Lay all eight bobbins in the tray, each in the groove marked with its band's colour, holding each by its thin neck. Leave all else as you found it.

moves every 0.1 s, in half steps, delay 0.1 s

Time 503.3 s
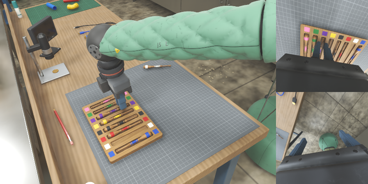C541 R527573516500600500526500597110e590571611 L475621371504600503549500413013e586536318

L551462572498518501500
L567474595500524503504
L579486611500528503500
L579492611500530503507
L579500611500530503500
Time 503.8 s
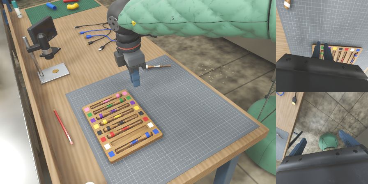C541 R527573516500600500526500597110e590571611 L488613390503600501535500406017e589531318

L579506611500528503500
L576510608501526502500
L571512599500526500504e467488536
L556512578500520500500
L539512555501514502500
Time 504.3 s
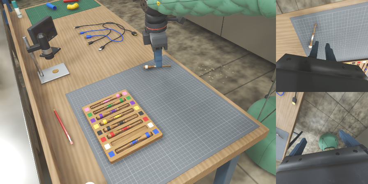C541 R527573516500600500526500597110e590571611 L507616417500600500510500401024e585526324

L522508528501508502500
L511504512
L505500504
hold
hold
